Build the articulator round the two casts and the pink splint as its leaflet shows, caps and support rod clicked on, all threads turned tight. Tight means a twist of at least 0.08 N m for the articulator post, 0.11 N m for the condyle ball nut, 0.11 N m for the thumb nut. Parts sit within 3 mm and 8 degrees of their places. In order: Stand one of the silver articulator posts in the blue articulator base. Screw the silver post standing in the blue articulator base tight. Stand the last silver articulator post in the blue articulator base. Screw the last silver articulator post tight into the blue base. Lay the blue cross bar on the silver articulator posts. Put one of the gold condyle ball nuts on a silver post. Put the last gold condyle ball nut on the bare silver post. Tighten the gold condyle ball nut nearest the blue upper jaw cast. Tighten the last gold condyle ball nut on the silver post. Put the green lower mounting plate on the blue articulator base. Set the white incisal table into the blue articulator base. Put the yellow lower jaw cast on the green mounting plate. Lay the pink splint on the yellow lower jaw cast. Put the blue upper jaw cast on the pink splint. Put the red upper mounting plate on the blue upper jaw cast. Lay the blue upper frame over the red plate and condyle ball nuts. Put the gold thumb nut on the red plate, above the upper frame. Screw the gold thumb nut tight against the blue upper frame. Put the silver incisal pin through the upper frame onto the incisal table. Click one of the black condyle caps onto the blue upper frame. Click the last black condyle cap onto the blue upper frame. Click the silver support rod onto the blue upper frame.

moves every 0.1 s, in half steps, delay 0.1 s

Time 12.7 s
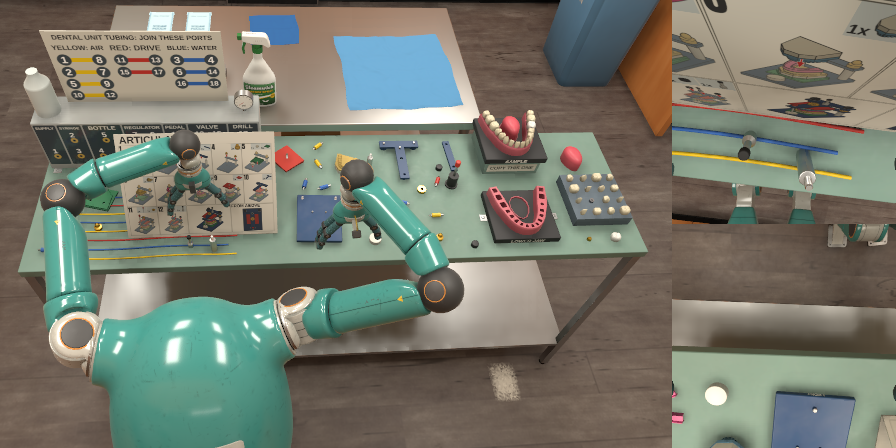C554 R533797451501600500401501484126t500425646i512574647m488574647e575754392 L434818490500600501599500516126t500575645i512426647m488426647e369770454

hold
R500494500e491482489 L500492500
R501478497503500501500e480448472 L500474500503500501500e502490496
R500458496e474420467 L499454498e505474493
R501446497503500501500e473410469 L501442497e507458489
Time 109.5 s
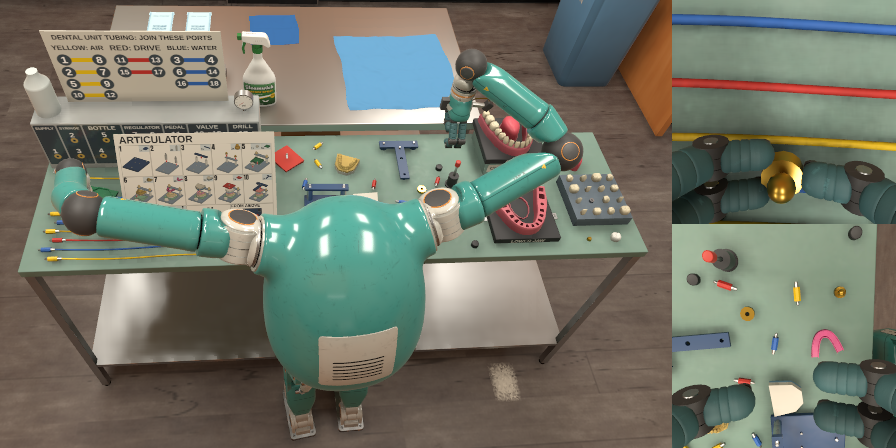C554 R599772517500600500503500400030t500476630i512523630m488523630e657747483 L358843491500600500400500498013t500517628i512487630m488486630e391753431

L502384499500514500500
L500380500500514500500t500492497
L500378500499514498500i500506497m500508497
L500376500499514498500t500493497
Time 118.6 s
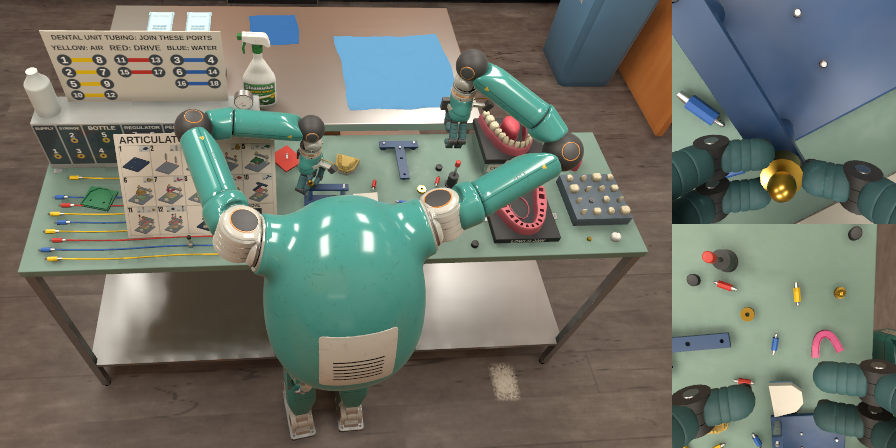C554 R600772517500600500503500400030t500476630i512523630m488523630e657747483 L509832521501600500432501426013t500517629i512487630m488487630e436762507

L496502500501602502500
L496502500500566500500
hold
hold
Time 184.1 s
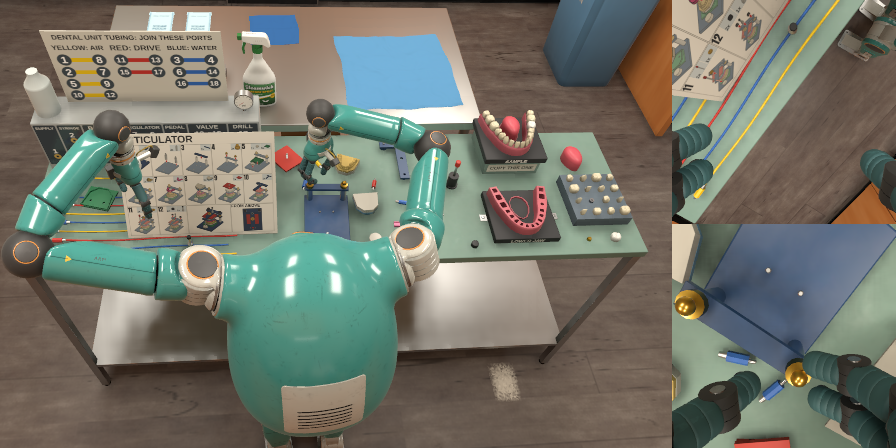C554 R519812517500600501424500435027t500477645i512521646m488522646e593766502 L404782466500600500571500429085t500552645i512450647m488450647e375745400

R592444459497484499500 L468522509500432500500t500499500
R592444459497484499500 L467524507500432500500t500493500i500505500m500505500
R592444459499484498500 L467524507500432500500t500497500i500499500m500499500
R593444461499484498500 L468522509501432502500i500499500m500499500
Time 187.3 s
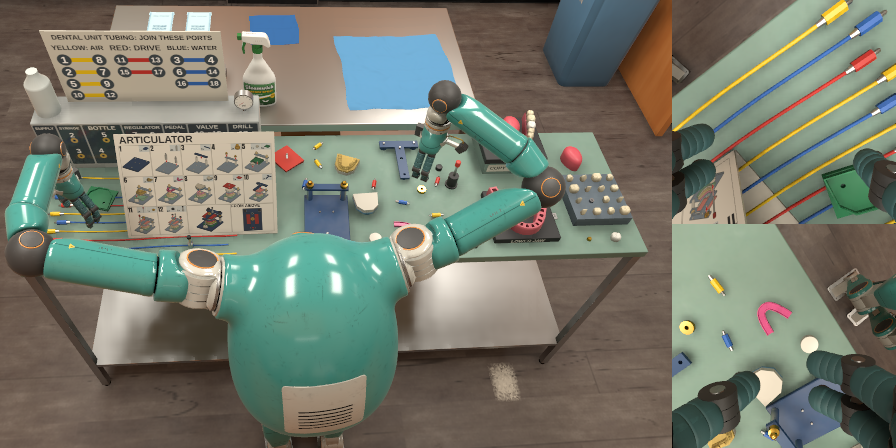C554 R581772489500600500454500411027t500477645i512521646m488522646e638745454 L359813478500600500418500557082t500550646i512452647m488451647e373749404

B524499500
B535499500
B536499499
B525499499
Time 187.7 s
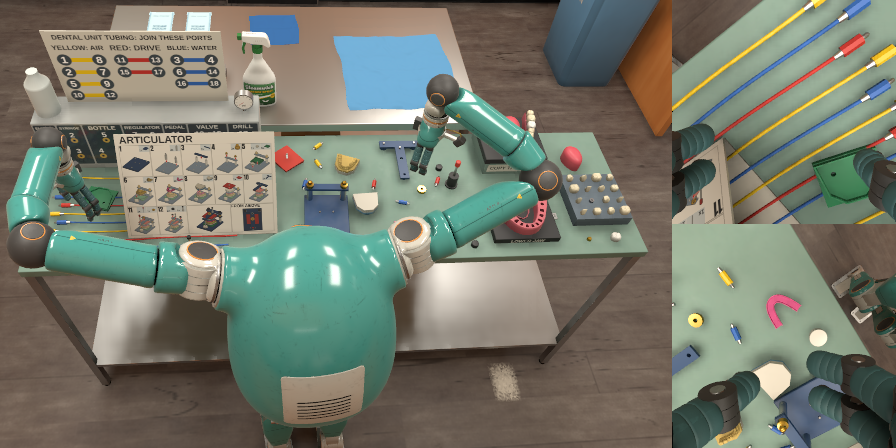C554 R579773499500600500454500411027t500477645i512521646m488522646e637745466 L358813489500600500418500557082t500550646i512452647m488451647e371749417

hold
hold
hold
hold
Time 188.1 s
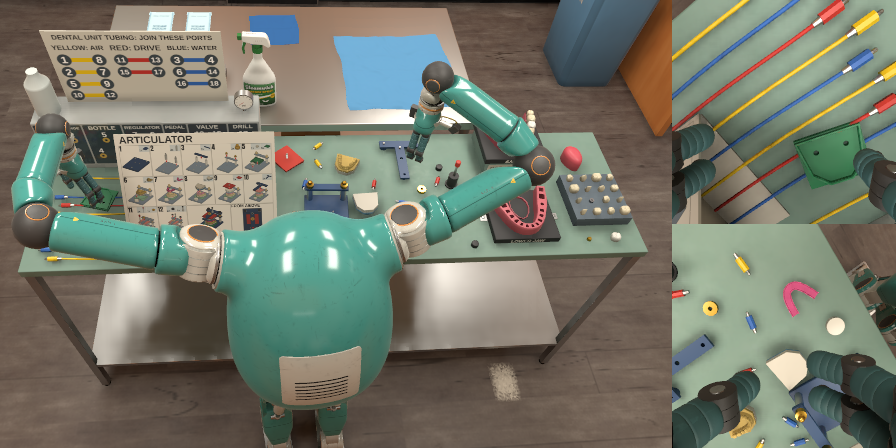C554 R579772503500600500453500412027t500477645i512521646m488522646e637745468 L358813492500600500418500557082t500550646i512452647m488451647e371749419

hold
hold
hold
hold
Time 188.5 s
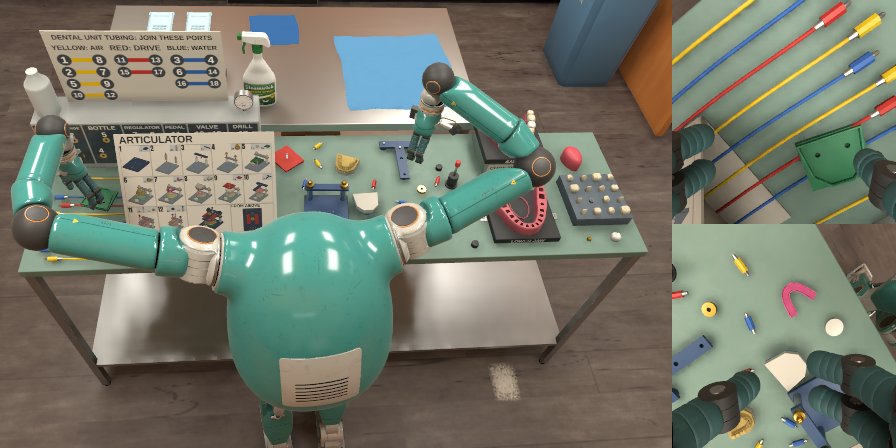C554 R579773503500600500453500411027t500477645i512521646m488522646e637745468 L358813493500600500418500557082t500550646i512452647m488451647e371749419

hold
hold
L498510513500472500500
L497520523500444500500
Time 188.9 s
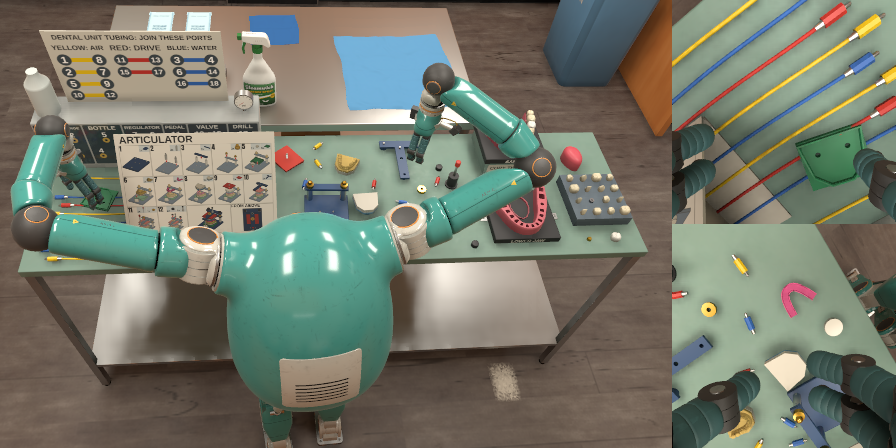C554 R579772503500600500453500411027t500477645i512521646m488522646e637745468 L357813493500600500416500555082t500550646i512452647m488451647e371750420

L495526528500434500500
L495526531500434500500
L496526530500434500500
L495526528500434500500
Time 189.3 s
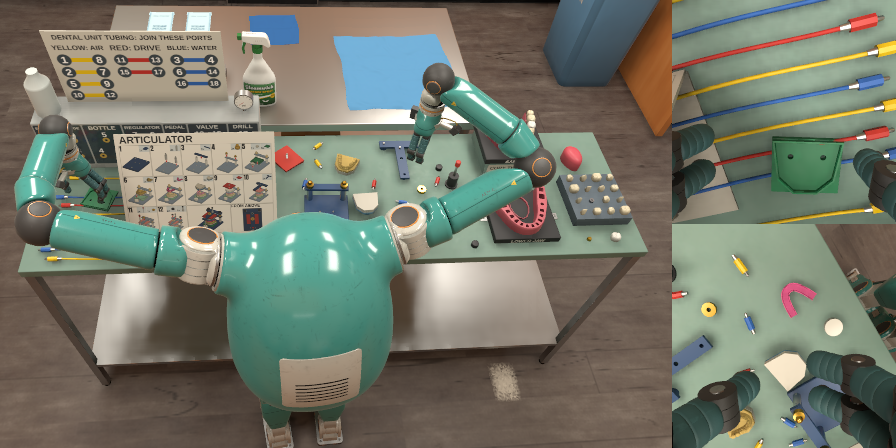C554 R579772503500600500453500411027t500477645i512521646m488522646e637745468 L357819500500600500400500503082t500550646i512452647m488451647e370753427

L495524528500434500500
L495524528500434500500
L494526529498434501500
L494526529498434501500
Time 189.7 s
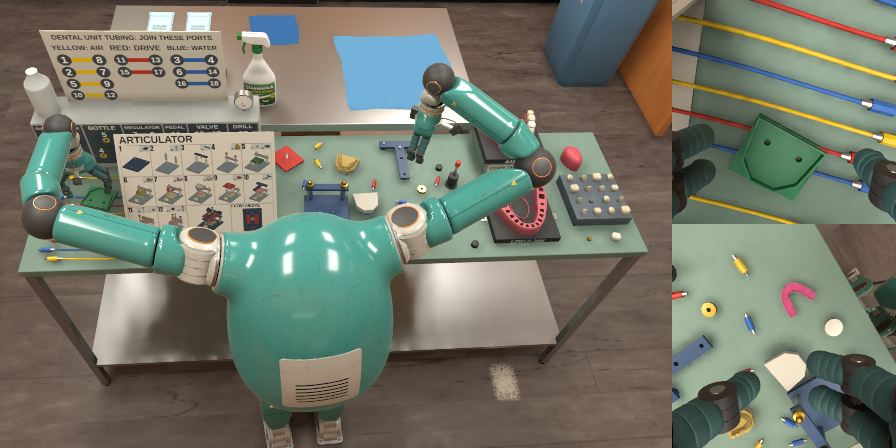C554 R579772503500600500453500411027t500477645i512521646m488522646e637745468 L355824505500600500408500461082t500550646i512452647m488451647e370757433

L496526530500434500500
L495524528500434500500e505508529
L495526528500434500500
L496524530501434502500
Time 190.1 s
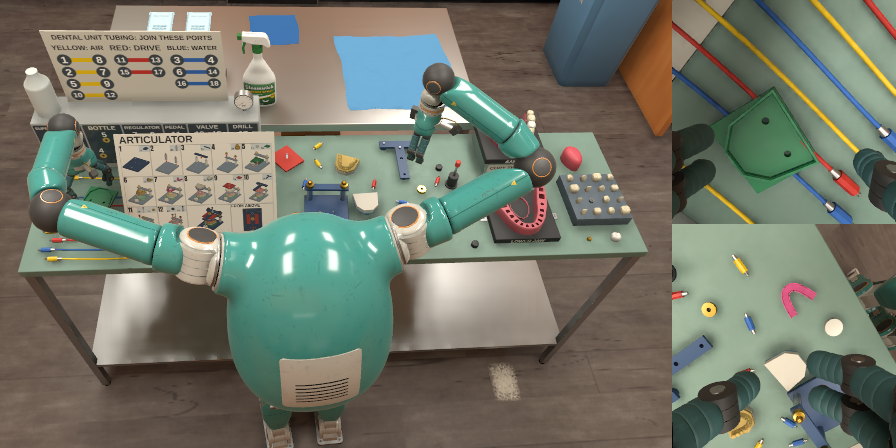C554 R579772503500600500453500412027t500477645i512521646m488522646e637745468 L354830513501600500443500418082t500550646i512452647m488451647e371760440

L495528528500436500500
L494522526500440500500
L497514515500462500500
hold
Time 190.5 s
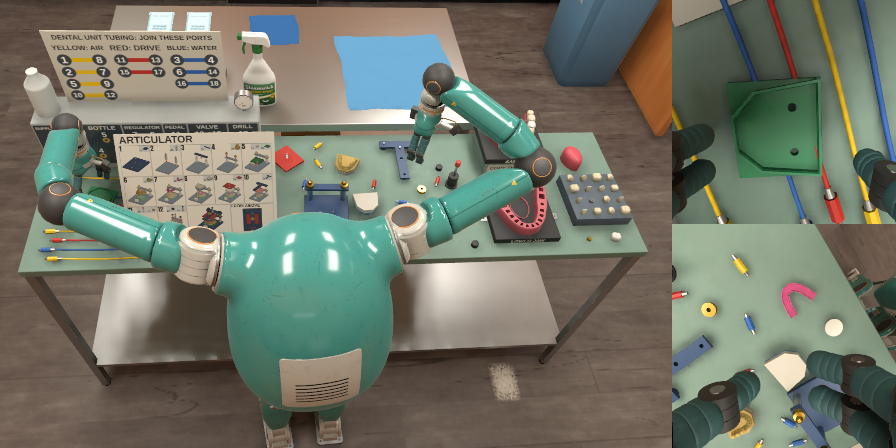C554 R579773503500600500453500411027t500477645i512521646m488522646e637745468 L354835518501600500479500402082t500550646i512452647m488451647e373763446

hold
hold
L498526501501498502500
L498550504
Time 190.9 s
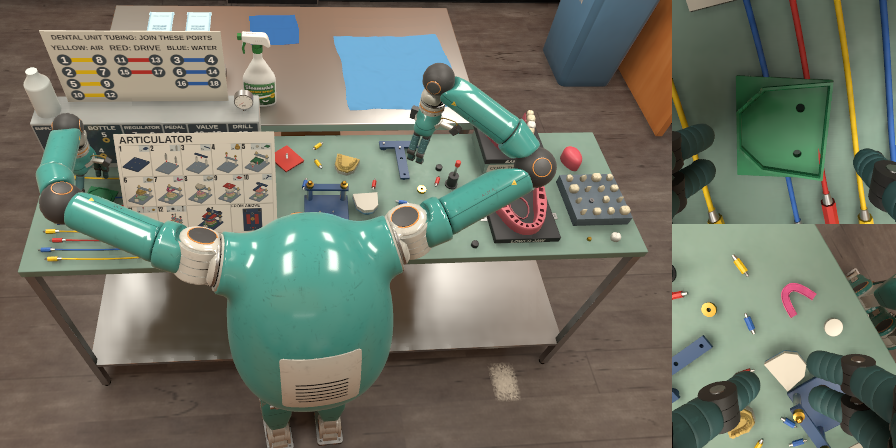C554 R579772503500600500453500411027t500477645i512521646m488522646e637745468 L354835518500600500480500402082t500550646i512452647m488451647e372764446

L499556503
L499544503500500500500
L498526501
hold
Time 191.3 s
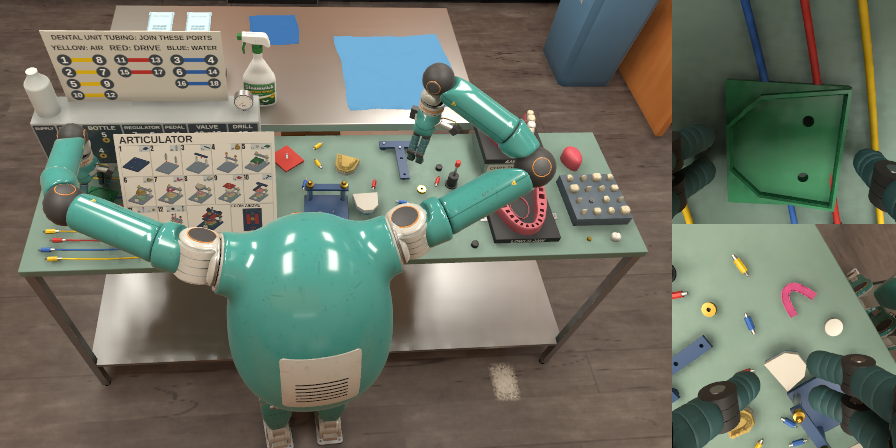C554 R579772503500600500453500411027t500477645i512521646m488522646e637745468 L353846518500600500481500402082t500550646i512452647m488451647e373768448

hold
hold
L502498499t500495500i500505500m500505500
hold
hold
